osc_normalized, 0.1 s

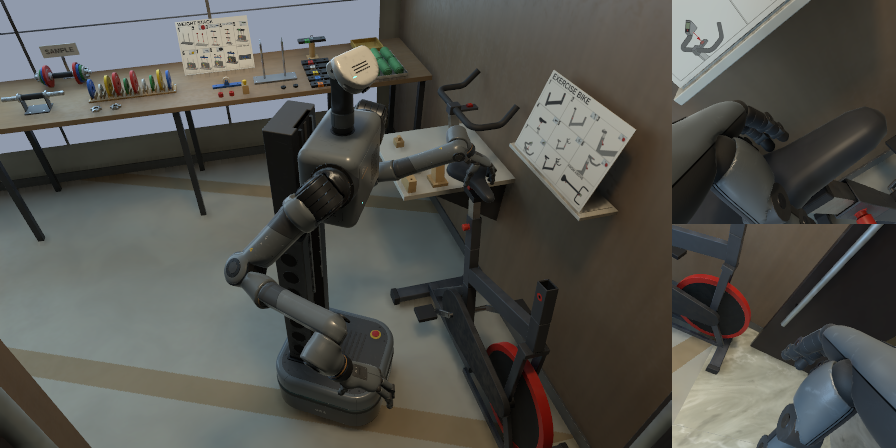R 265 -501 894, 0 0 -100, 96 29 0, 96, tips 17 -13 122, 29 106 123, 6 107 125, -18 107 121. L 441 443 918, 3 -4 -100, -85 -52 -1, 85, tips 17 4 123, 28 -97 125, 6 -97 125, -18 -101 120. Base. Camera 420 -1100 2011, -25 70 -66, 95 32 -3

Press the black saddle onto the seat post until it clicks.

[0.000, 0.000, 0.000, 0.000, 0.000, 0.000, -1.00, 0.000, 0.000, 0.000, 0.000, 0.000, 0.000, 0.000, 0.000, 0.000, 0.000, 0.000, 0.000, -0.002, 0.000, -0.036, 0.000, 0.000, 0.000, -0.77, 0.000, 0.000, 0.000, 0.000, 0.000, 0.000, 0.000, 0.000, 0.000, 0.000, 0.000, 0.000, 0.000, 0.000, 0.000]
